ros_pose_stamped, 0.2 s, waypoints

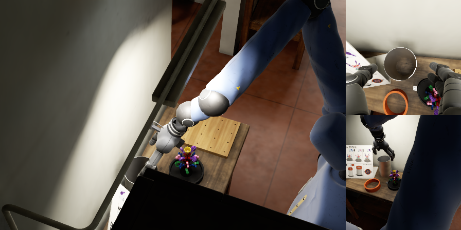R 639 174 206, 40 23 -89, 21 -97 -16, 131, tips 0 -78 177, 15 76 179, -15 76 178. Camera 110 1013 1655, 30 -56 -78, -87 -49 2
pose: {position: {x: 0.6391, y: 0.1740, z: 0.2056}, orientation: {x: -0.968, y: -0.084, z: -0.213, w: 0.100}}
gripper: {position: 0.1314}
thumb: {thumb_x: 0.0000, thumb_y: -0.0779, thumb_z: 0.1767}
index: {index_x: 0.0152, index_y: 0.0763, index_z: 0.1785}
middle: {middle_x: -0.0152, middle_y: 0.0755, middle_z: 0.1783}

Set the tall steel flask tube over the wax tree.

pose: {position: {x: 0.6478, y: 0.1873, z: 0.2018}, orientation: {x: -0.946, y: -0.202, z: -0.239, w: 0.082}}
gripper: {position: 0.1312}
thumb: {thumb_x: 0.0000, thumb_y: -0.0781, thumb_z: 0.1768}
index: {index_x: 0.0152, index_y: 0.0766, index_z: 0.1785}
middle: {middle_x: -0.0152, middle_y: 0.0750, middle_z: 0.1781}
